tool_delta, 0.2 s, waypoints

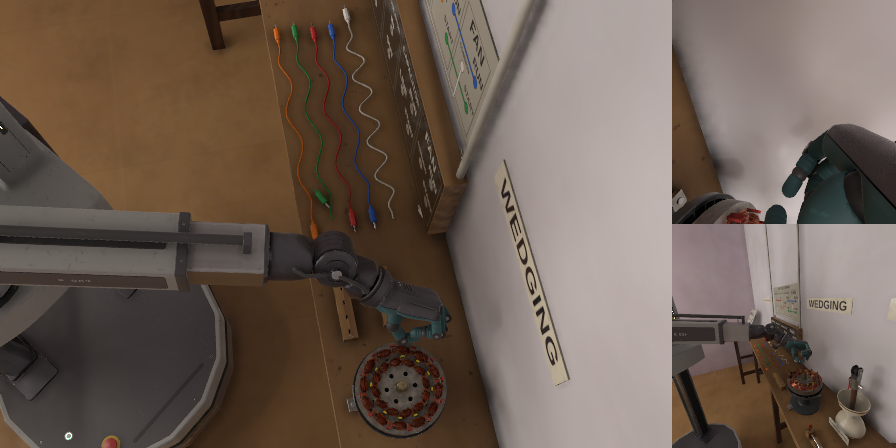R 144 1172 224, 22 70 -68, 97 -6 25, 0, tips 21 34 106, 19 59 104, 7 36 86, -8 31 78, -18 32 70. Base. Camera 1342, 0 94 35, 100 0 0

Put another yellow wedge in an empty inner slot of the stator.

R537490476506497505500t497502498i500500500m500500500r499499499l500500501 B500500500
